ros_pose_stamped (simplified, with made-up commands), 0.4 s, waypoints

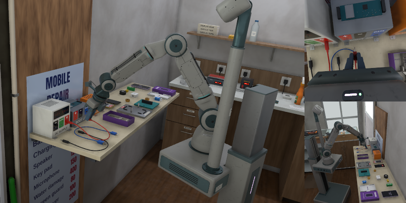R 522 366 957, 40 13 -91, 31 -95 0, 11. Camera -595 1189 1548, 62 -71 -33, -72 -68 12
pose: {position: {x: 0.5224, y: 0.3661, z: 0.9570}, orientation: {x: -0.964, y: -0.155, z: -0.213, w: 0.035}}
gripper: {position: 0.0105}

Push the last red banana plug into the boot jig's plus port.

pose: {position: {x: 0.5329, y: 0.3915, z: 0.9576}, orientation: {x: -0.960, y: -0.176, z: -0.215, w: 0.043}}
gripper: {position: 0.0002}
